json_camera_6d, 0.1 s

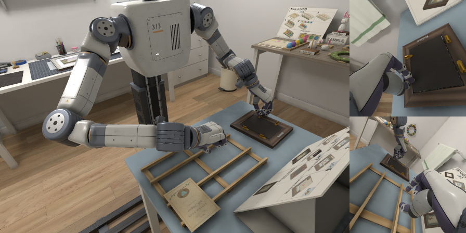R 131 96 660, 38 61 69, 73 -66 18, 18, tips 15 23 124, 15 70 125, 7 43 74, -10 40 66, -21 39 60. L 397 -13 917, 7 82 56, -82 -27 50, 0, tips 8 -41 123, 20 -43 122, 5 -60 127, -13 -47 122, -27 -50 109. Base. Camera 571, -7 -82 -57
{"right": {"position": [0.131, 0.096, 0.660], "rotation": [-0.565, -0.435, 0.701, 0.731, -0.658, 0.181], "gripper": 0.018, "thumb": [0.015, 0.023, 0.124], "index": [0.015, 0.070, 0.125], "middle": [0.007, 0.043, 0.074], "ring": [-0.010, 0.040, 0.066], "little": [-0.021, 0.039, 0.060]}, "left": {"position": [0.397, -0.013, 0.917], "rotation": [-0.561, 0.502, -0.659, -0.824, -0.266, 0.499], "gripper": 0.000, "thumb": [0.008, -0.041, 0.123], "index": [0.020, -0.043, 0.122], "middle": [0.005, -0.060, 0.127], "ring": [-0.013, -0.047, 0.122], "little": [-0.027, -0.050, 0.109]}, "base": [0.000, 0.000, 0.000]}

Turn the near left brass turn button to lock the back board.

{"right": {"position": [0.130, 0.096, 0.660], "rotation": [-0.565, -0.434, 0.702, 0.730, -0.659, 0.181], "gripper": 0.018, "thumb": [0.015, 0.023, 0.124], "index": [0.015, 0.070, 0.125], "middle": [0.007, 0.043, 0.075], "ring": [-0.010, 0.040, 0.066], "little": [-0.021, 0.039, 0.060]}, "left": {"position": [0.394, -0.024, 0.909], "rotation": [-0.677, 0.456, -0.578, -0.733, -0.338, 0.591], "gripper": 0.015, "thumb": [0.011, -0.030, 0.124], "index": [0.021, -0.060, 0.125], "middle": [0.005, -0.069, 0.126], "ring": [-0.014, -0.064, 0.122], "little": [-0.027, -0.068, 0.109]}, "base": [0.000, 0.000, 0.000]}
